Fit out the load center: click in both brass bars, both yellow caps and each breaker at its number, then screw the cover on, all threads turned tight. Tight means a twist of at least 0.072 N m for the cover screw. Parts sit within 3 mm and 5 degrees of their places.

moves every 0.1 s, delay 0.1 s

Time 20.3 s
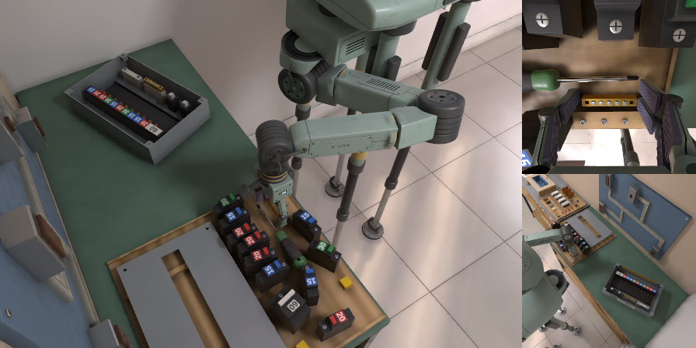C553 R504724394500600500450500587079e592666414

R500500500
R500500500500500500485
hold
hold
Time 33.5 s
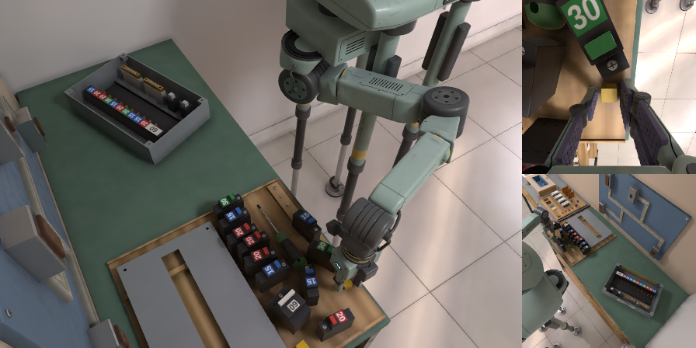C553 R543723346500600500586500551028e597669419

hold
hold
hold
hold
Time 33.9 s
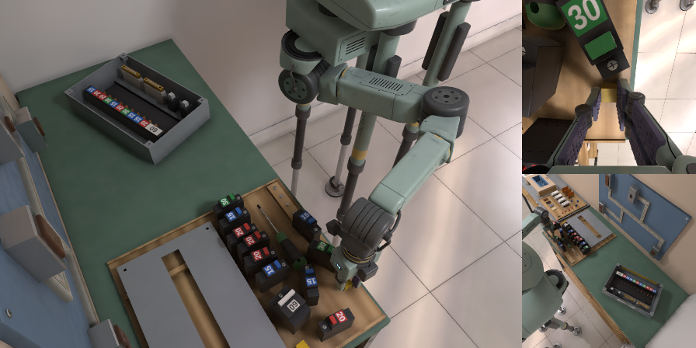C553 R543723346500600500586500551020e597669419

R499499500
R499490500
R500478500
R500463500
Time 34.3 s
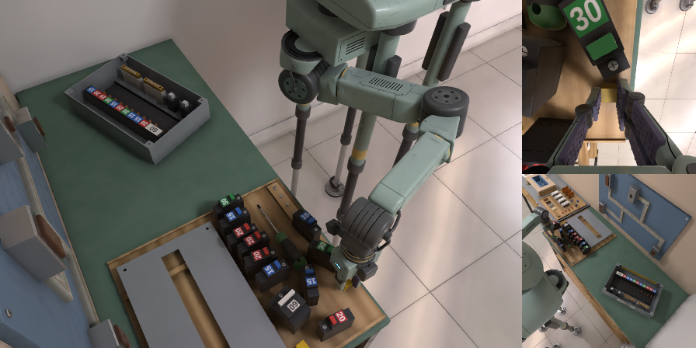C553 R543721346500600500586500551020e596668419

R499454502
R489456509
R478466519500498500500
R466479530500497500500
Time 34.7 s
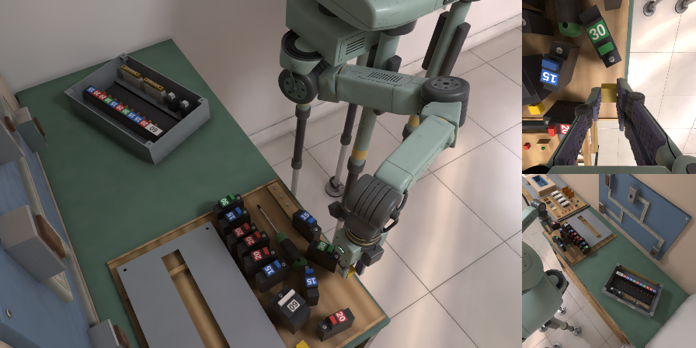C553 R540703348500600500586500551020e594658419

R460486537500496500500
R458494539501496500500
R457498541501496501500
R457500542501497501500e495503492
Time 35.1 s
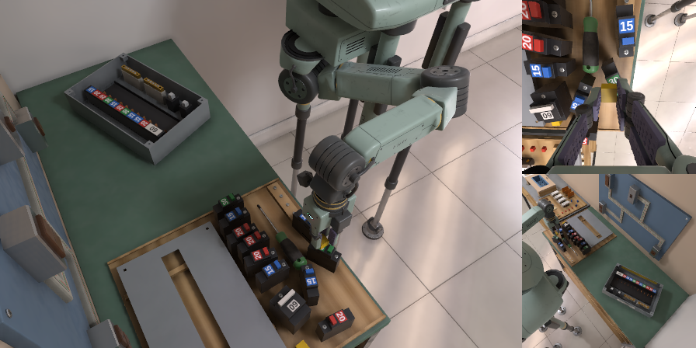C553 R527698361501600499583500556020e593654420

R458500543501496501500e493504489
R458501543501496501500e489496490
R460501543501496500500e486497486
R459500545501496500500e483501481
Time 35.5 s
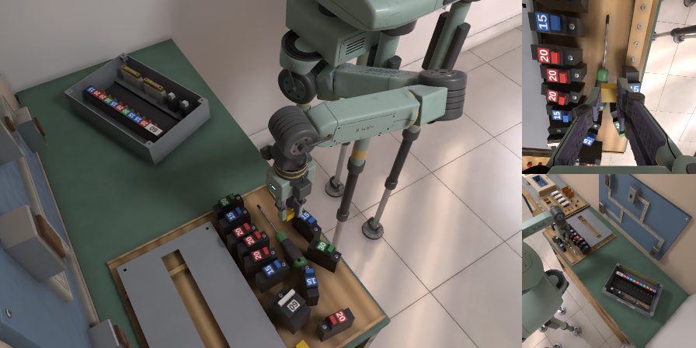C553 R510698378500600499580500560020e589653417

R461500544500496501500
R461501546501496501500e477496481
R462500546501497501500e473498477
R462501547501497501500e467502473
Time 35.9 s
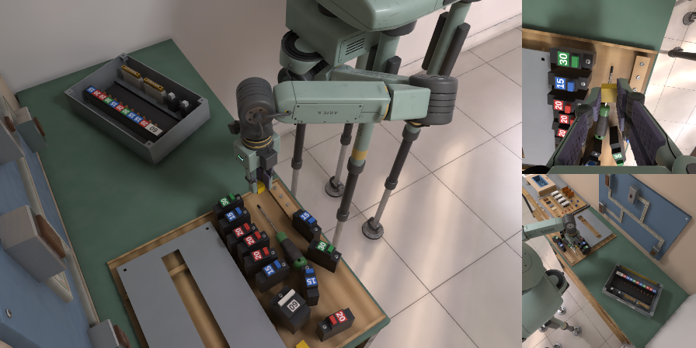C553 R494698397501600499576500564020e581651411

R464501547500496501500e463498475
R464500548501496500500e457498474
R465500547501496500500e452498475
R465500549501496501500e445501476
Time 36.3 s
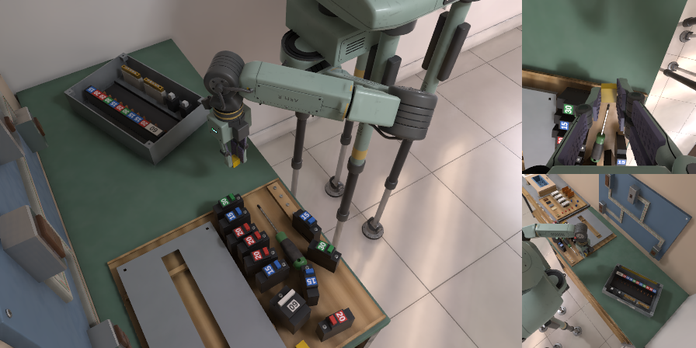C553 R479698416501600499573500568020e566650400

R466500549500496501500e441502478
R467500550501496501500e436500483
R468501550501496500500e433500488
R470500550501496500500e430501494
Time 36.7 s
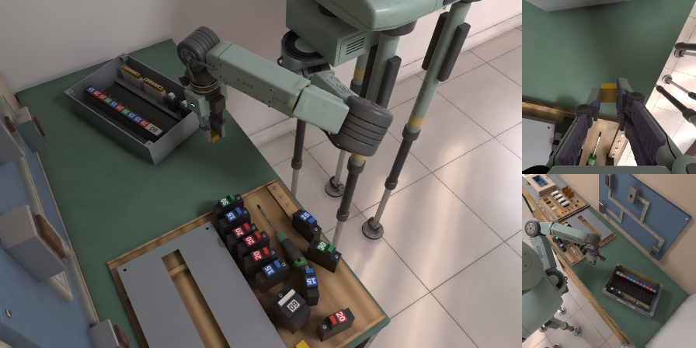C553 R463698439500600500569500573020e535649391

R470500552500497501500e428501500
R470500552500497501500e428501506
R471501551501496501500e428505512
R472504552501496500500e430505517
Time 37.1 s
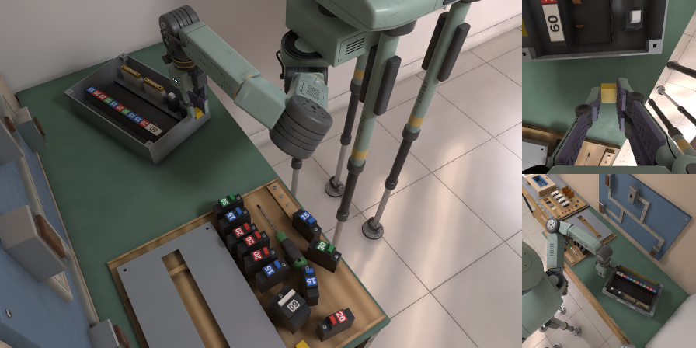C553 R451698460501600499565500576020e504649393

R475508548501496501500e439507520
R482513536e453512516
R489516522e471513509
R495512508e489508503
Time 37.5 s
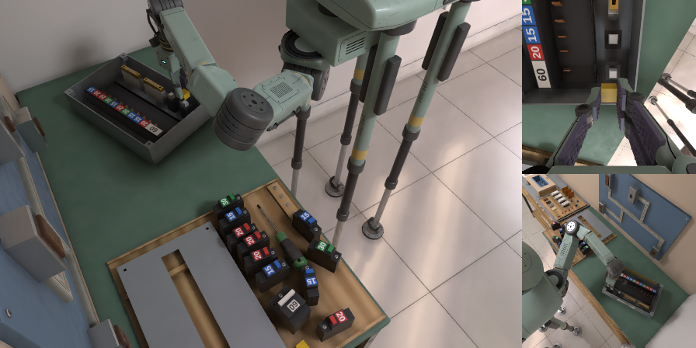C553 R443701477500600500562500579020e487652399

R498505502500499500500e497503501
hold
hold
R500507500
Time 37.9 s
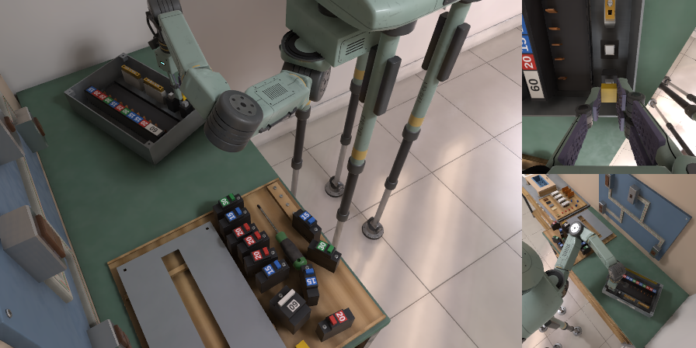C553 R441704479500600500561500579020e484654400

R501515500
R501518500
R501516500
R500513500
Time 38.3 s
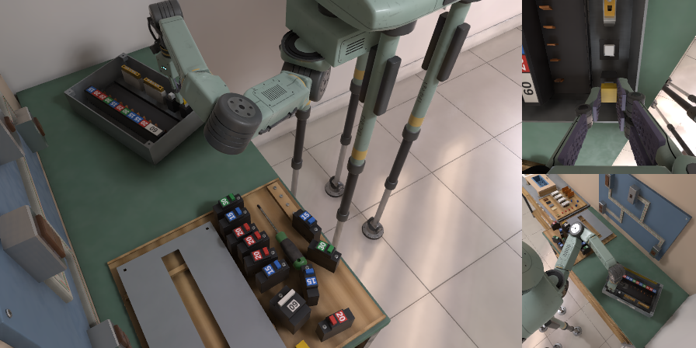C553 R442709479500600500561500579020e483655399

R500513500
R500512500
R500516500
R500516499
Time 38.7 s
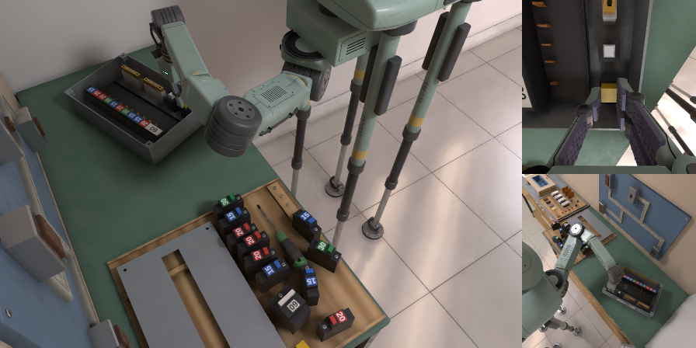C553 R442712479500600500561500579020e483657399

R500515499
R500511499
R500506500
R500502500
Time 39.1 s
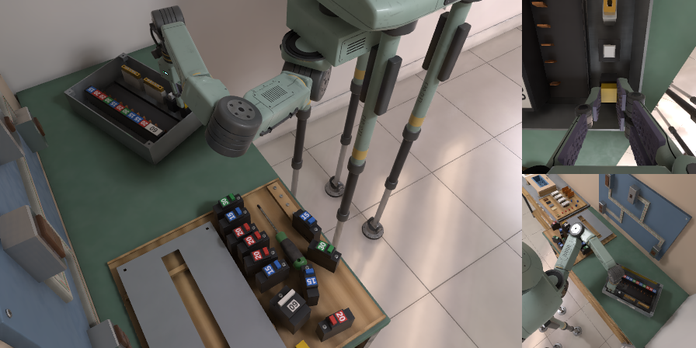C553 R442712479500600500561500579020e483657399

R500499500
R500498500
hold
hold
R500498500500501500510
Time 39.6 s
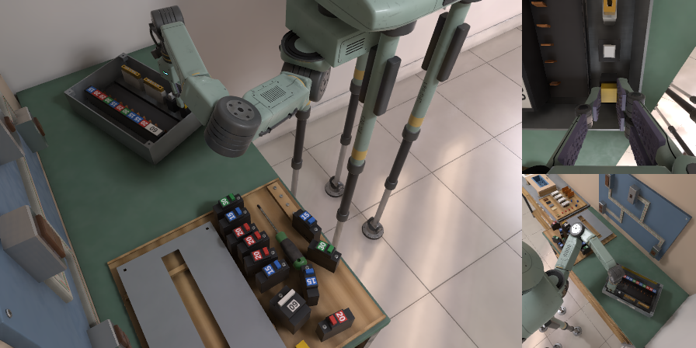C553 R442712479500600500561500579020e483657399

R500498500500501500509
R500498500500500500500
hold
hold
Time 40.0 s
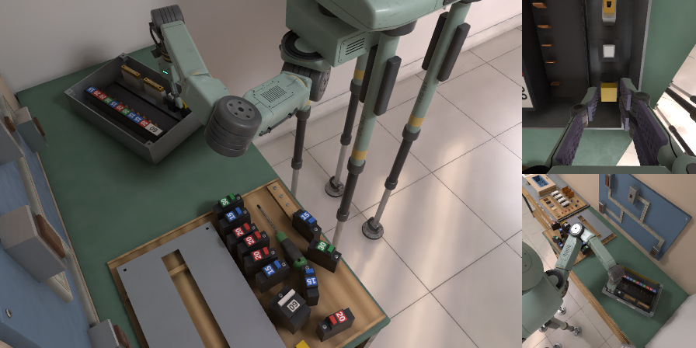C553 R442711479500600500561500579029e483656399

hold
R501495498
R502486496
R506478486500501500497
R513474471
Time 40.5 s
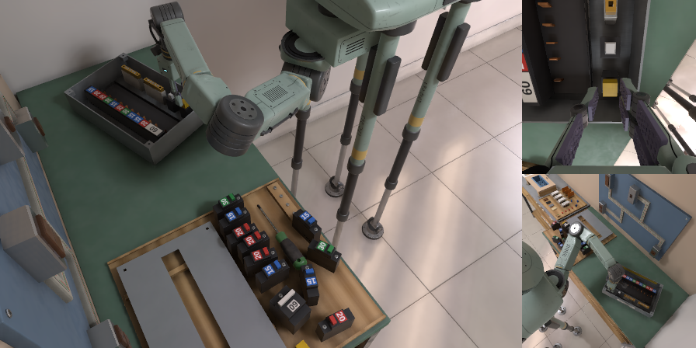C553 R443706477500600500562500579029e486655398

R519477456500501500500
R523484449500502500500
R524492448500503499500e556512479
R524496447e562505485
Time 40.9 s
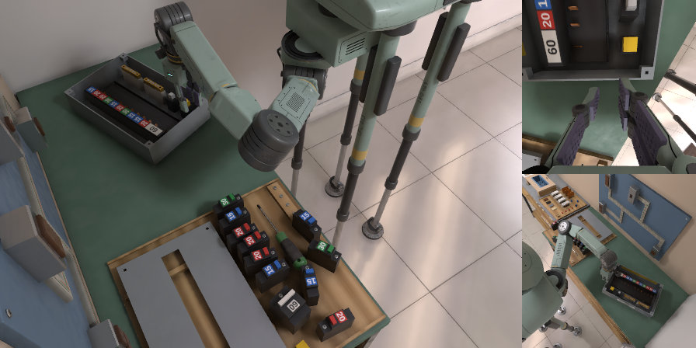C553 R450699460499600500563500577026e501658390

R525498447499502499500e568497492
R525499446499502499500e566501496
R524500446499503500500e565500502
R523500447e562498507
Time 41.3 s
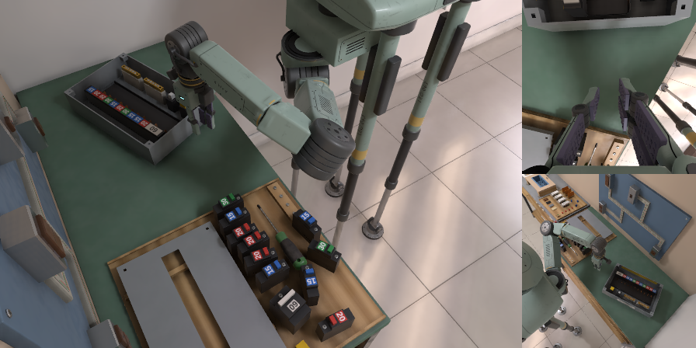C553 R460698438500600500566500576026e528659386

R524500447499502500500e558496512
R525500446500502499500e554494516
R525501446500502499500e545500515
R524500448499502500500e538500515
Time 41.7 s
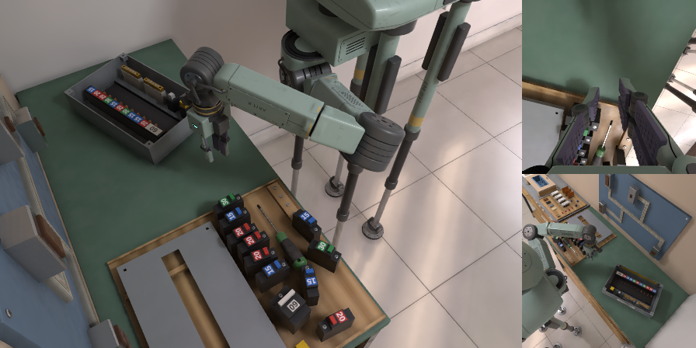C553 R470698416500600501568499573026e552659390

R524500446499502500500e534500515
R524500446499502500500e526501513
R523501447499503499500e522495514
R523500447e518495512
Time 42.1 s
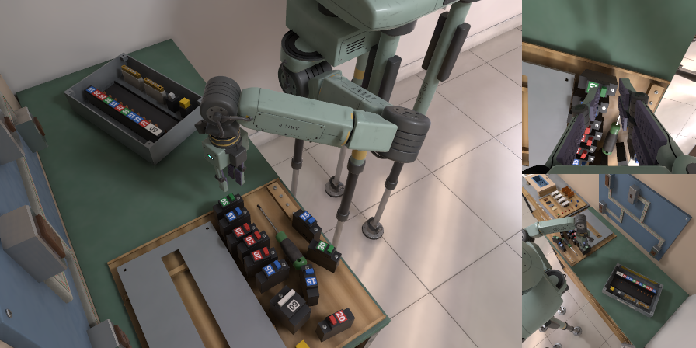C553 R481699392500600501571500571026e569659397

R524499446499502500500e513502507
R523500447499502500500e509507503
R523501446499503500500e506495506
R524501446e503492505
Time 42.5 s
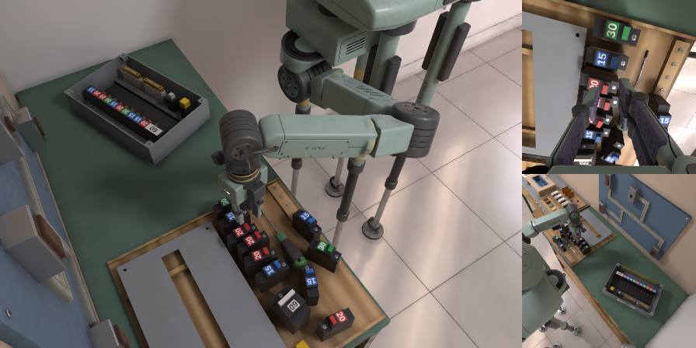C553 R490698372500600500572500569026e573660399

R524500446499502500500e499498500
R523500447499502500500
R522500447499503500500
R522500447
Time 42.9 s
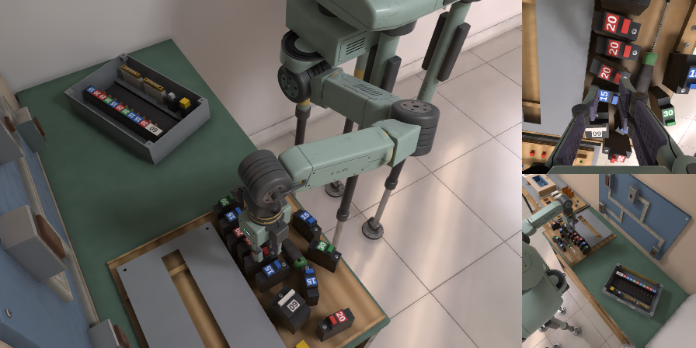C553 R500698350500600501575500567026e573659400

R522501446499502500500
R523501446499502499500
R523501446499503499500
R522502447
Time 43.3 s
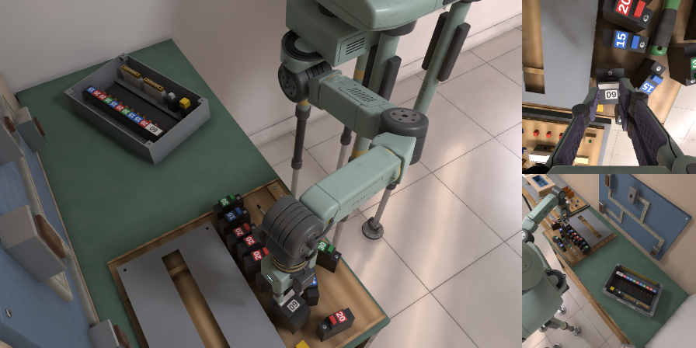C553 R510698328500600501577500564026e567661396

R518506455499502500500
R512511468
R504510483
R500506492
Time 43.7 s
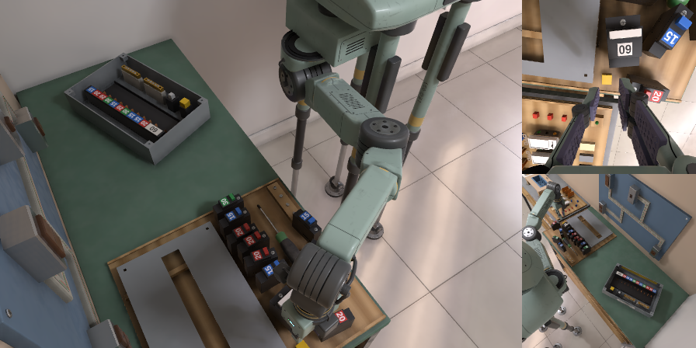C553 R518701313500600501578500562026e557663391

hold
hold
hold
hold
R500506500500502500500
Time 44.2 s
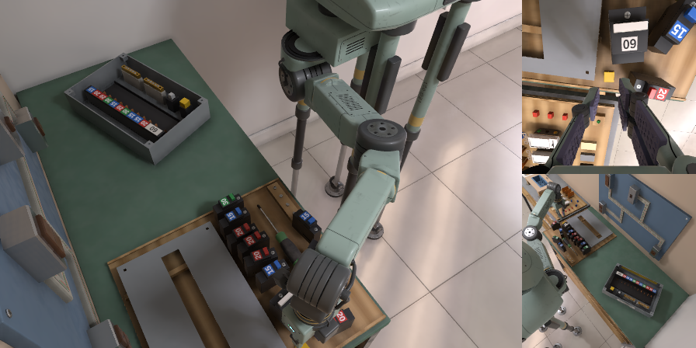C553 R517702311500600500578500562026e556664390

R500514500500503500500
R500527500
R499536500
R500537500
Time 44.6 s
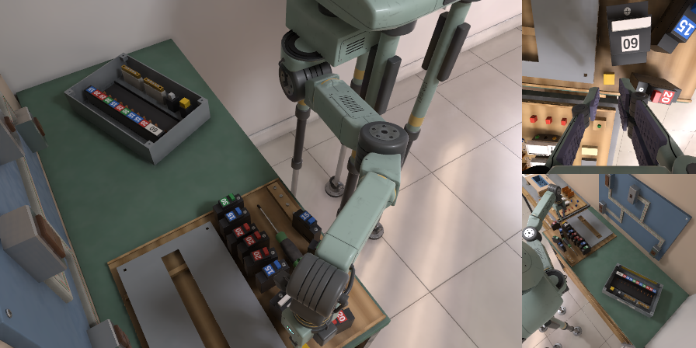C553 R517708311500600500580500560026e558666390

R500533500
R500524500
R499514501
R500507500
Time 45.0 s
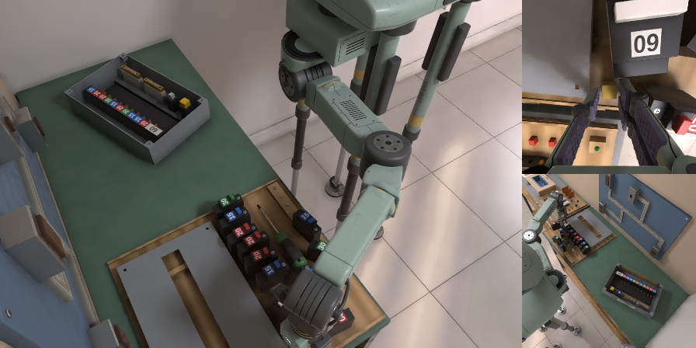C553 R517721311500600500580500560026e561673390

hold
hold
R500499500500500500485
hold
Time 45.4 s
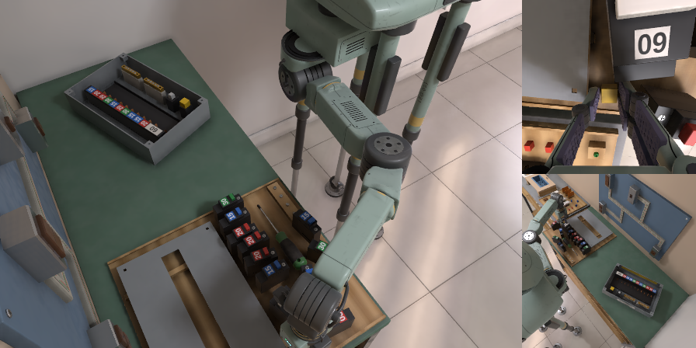C553 R517723311500600500580500560026e561674390

hold
hold
hold
hold
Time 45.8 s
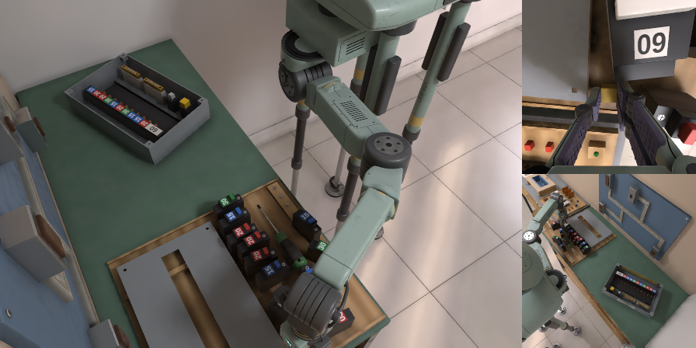C553 R517723311500600500580500560020e561674390

hold
hold
R500499500
R500490500
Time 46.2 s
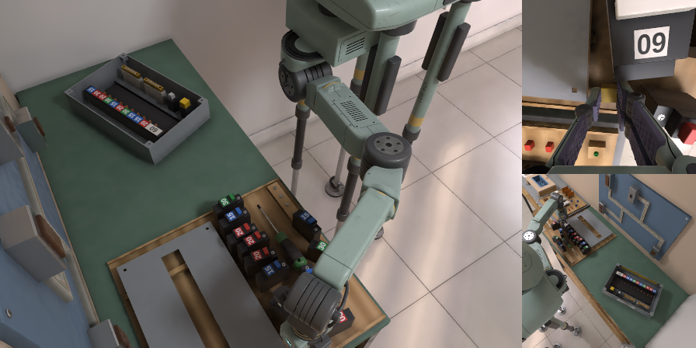C553 R517723311500600500580500560020e561674390

R500478500
R499464502
R497456506
R490457519500499500500
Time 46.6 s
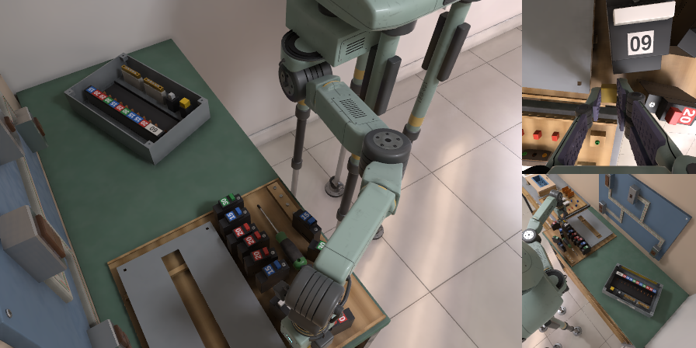C553 R517712312500600500580500560020e559667390

R483466534
R478478546500498500500
R475486551501498500500
R474493553501498500500
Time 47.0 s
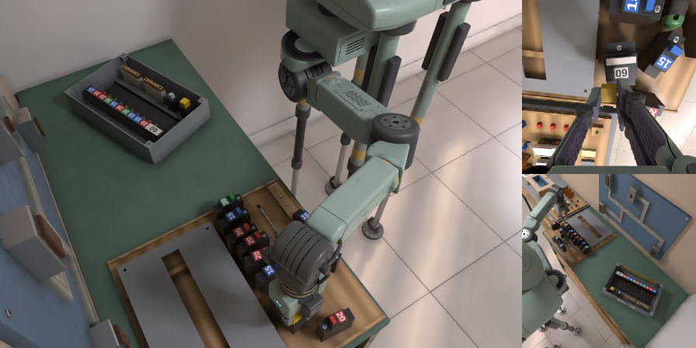C553 R511700324500600499579501562020e564662394

R473497554502498500500
R474499554502497501500
R473500555501497501500
R474501553
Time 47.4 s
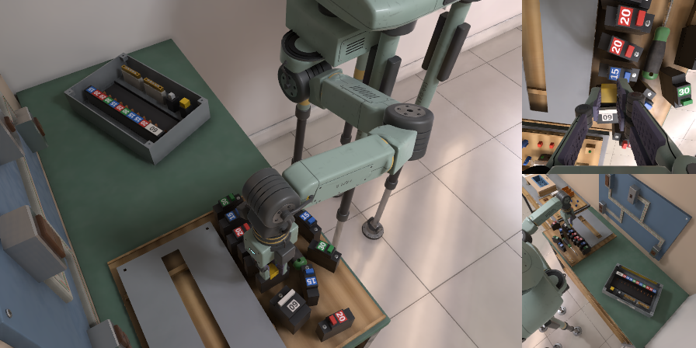C553 R500698345500600499577500564020e570660398

R473501554501498500500
R473500555501497500500
R473500554
R473501554501498501500
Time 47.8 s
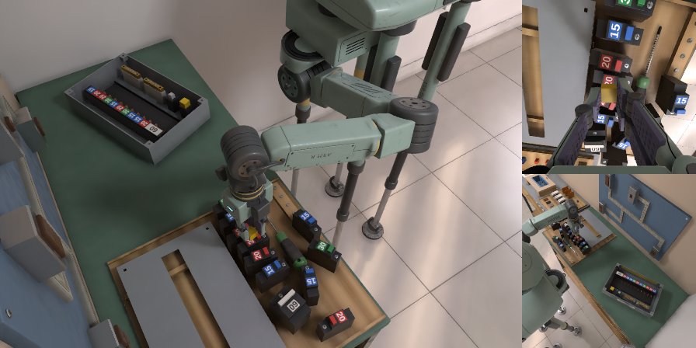C553 R490698367501600499574500567020e571657400

R473501555502498501500
R473501555502497501500e486485499
R473500555501497500500e482486496
R473500554e475498488
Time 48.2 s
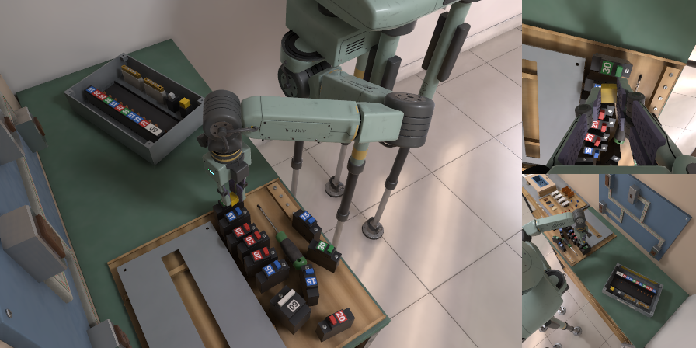C553 R479698389500600499572500569020e567652400

R473501553501498501500e472500487
R473501554501498501500e468495489
R473500555501497500500e461496487
R473500554501498500500e456499486
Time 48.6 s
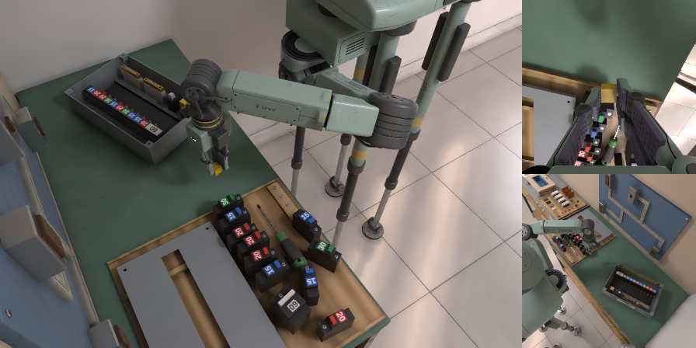C553 R467698414500600499570500572020e552649394

R473501553501498501500e450504486
R473500554501498501500e444506488
R473500555501497500500e440503492
R474500552e439500498
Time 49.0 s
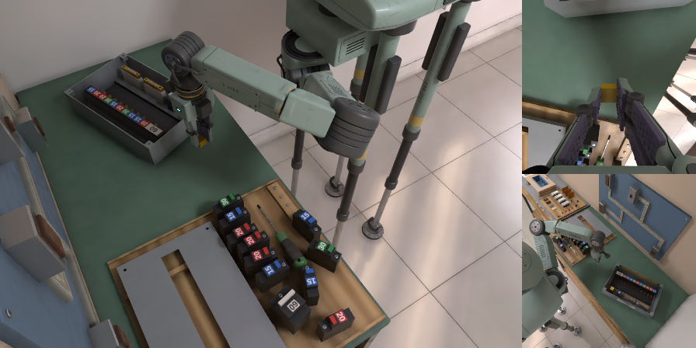C553 R457698433500600499568500574020e536650390

R473500554500498501500e436498504
R473501554500498501500e435501509
R473501554501497501500e436501514
R473500553e436504518
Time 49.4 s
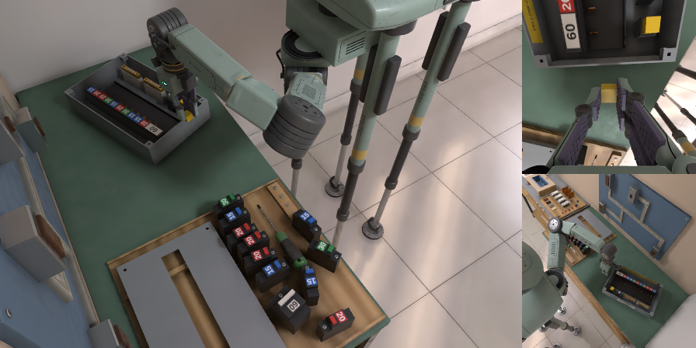C553 R445698458500600499565500576020e503649394

R474500552501498500500e438503524
R474504552500498500500e443502528
R476508549500498501500e446509529
R482513536e460513521
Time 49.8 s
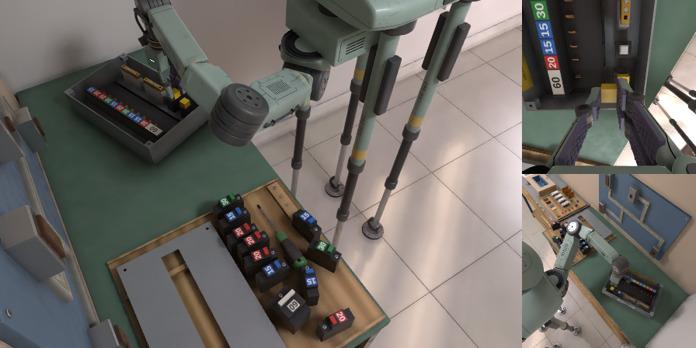C553 R436699477501600499563500578020e484649402

R489516520501499501500e478511511
R495512508
hold
hold
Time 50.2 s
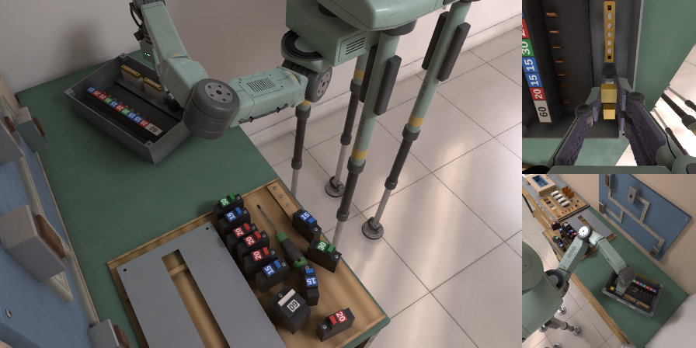C553 R430704487500600500561500579020e472653408

hold
hold
R501507500
R501515499
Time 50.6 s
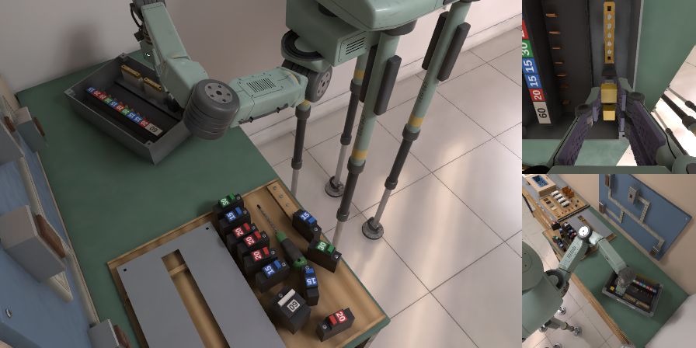C553 R431705487500600500561500579020e472654408

R500518499
R500515499
R500513500
R500513500
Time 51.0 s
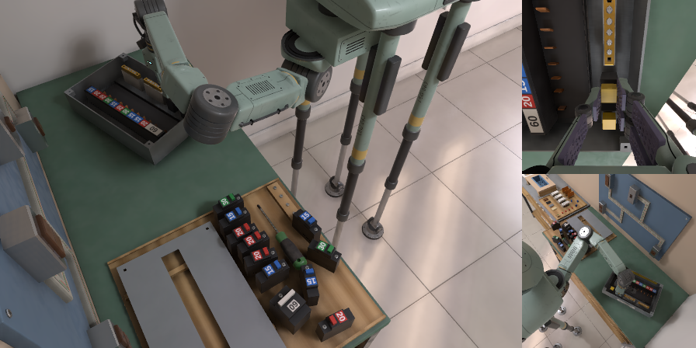C553 R431711487500600500561500579020e472656407

R500513500
R500515500
R500516499
R500515499
R500511499
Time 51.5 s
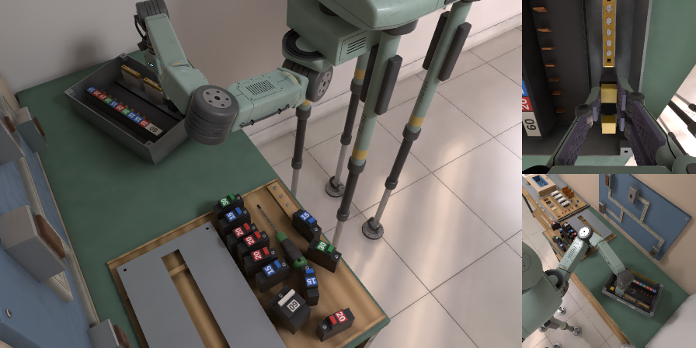C553 R431712487499600500561501579020e471657407

R500506499
R500502499
R500499499
R500498500
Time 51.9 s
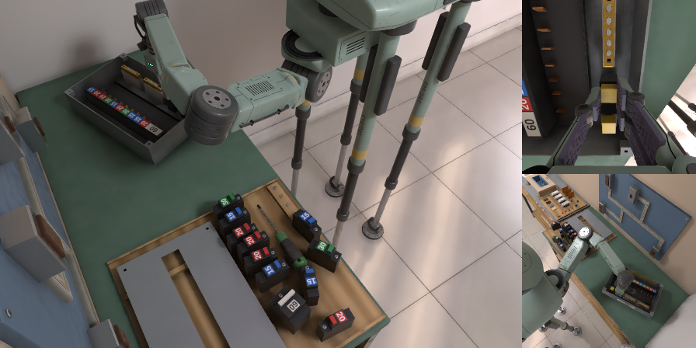C553 R431712487500600500561500579020e472657407

hold
hold
R500498499500500500510
R500498499500500500509
hold
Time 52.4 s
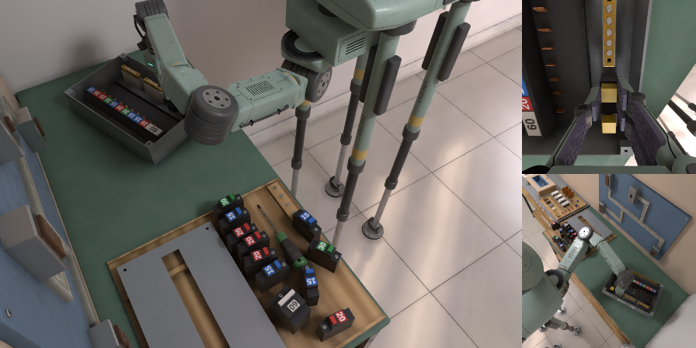C553 R431711487500600500561500579024e472656407

hold
R501496499
R502487497500499500500
R507479487500496500525
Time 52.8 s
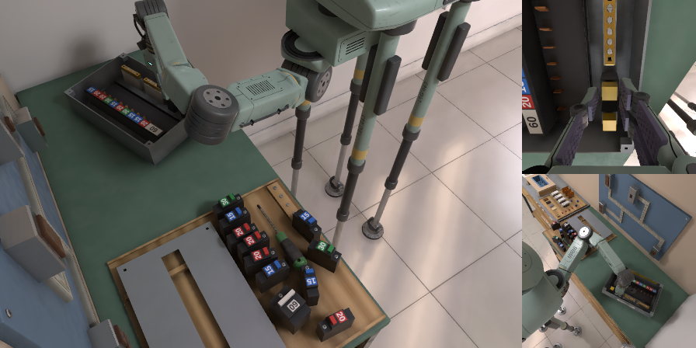C553 R431710487500600500561500579029e472656407

R514475473500493500500
R521478460500490500500
R524484454500488499500
R525490451500487499500e550506473
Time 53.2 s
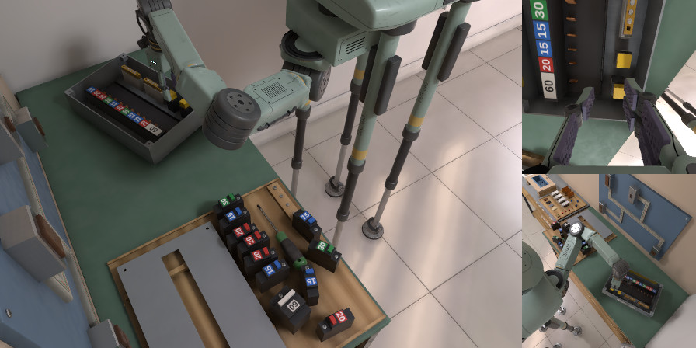C553 R437701475499600500552500585044e483653400

R525495450500487499500e552511474
R527498449500487499500e554514477
R527500449499487499500
R526500449499487500500
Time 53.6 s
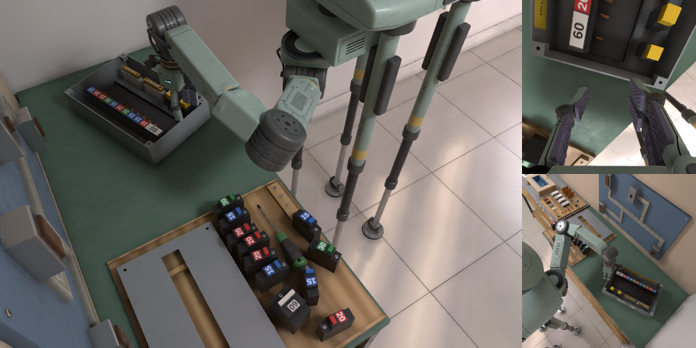C553 R448699454500600501536499593054e504657390

R526501448499487500500e565499494
R526500448500487499500e565497499
R526500451500487499500e557501503
R525500451500487499500e556496509
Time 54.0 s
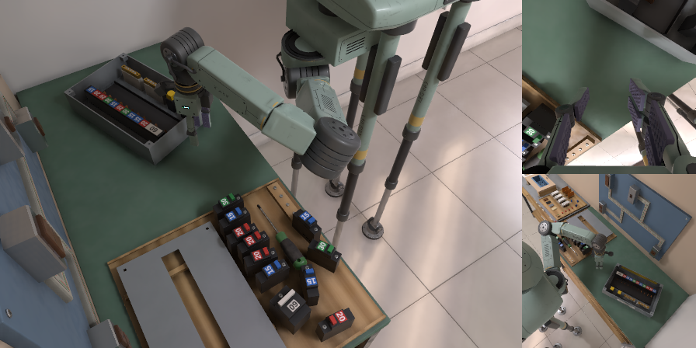C553 R458699433500600501518499598054e530659386

R525500450499487500500e553496512
R526500448499487500500e548501512
R526501449499487500500e544496516
R525500450499487499500e538493517
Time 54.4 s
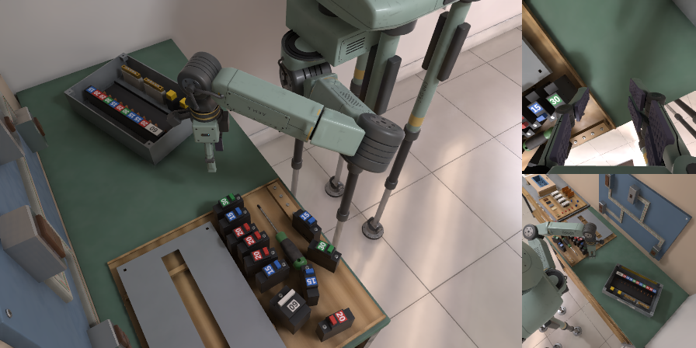C553 R469699412500600501499499600054e552659390

R526499450499487499500e533498515
R526500449500487500500e527506511
R526501450500487500500e522508509
R525501451499487500500e519498512
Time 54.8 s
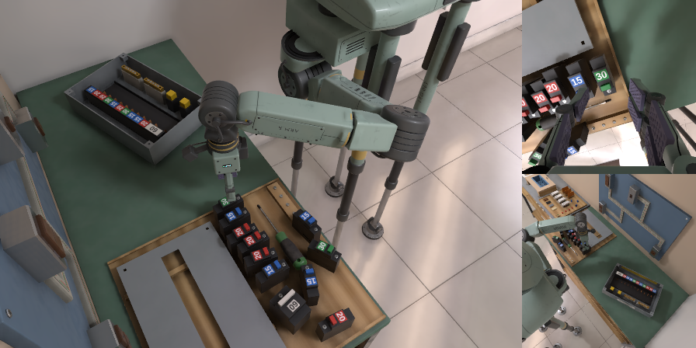C553 R481699389500600501478499598054e568660397

R525500450499487499500e516488514
R525499450499487499500e511490510
R525500450499487500500e507498505
R525501450499487500500
